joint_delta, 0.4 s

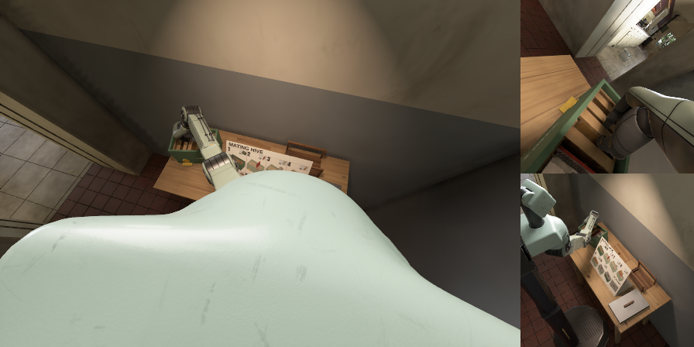R joints -44 41 46 24 -63 -71, 543 540 142, 23 -5 -97, -23 97 -10, 6, tips 20 38 148, 22 73 150, 9 54 76, -13 52 67. Torso joints 809. Base. Camera 87 15 966, 39 10 -91, 25 -97 0

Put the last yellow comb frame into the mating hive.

R495512465492519498494t501507498i501491497m500500500r500499500
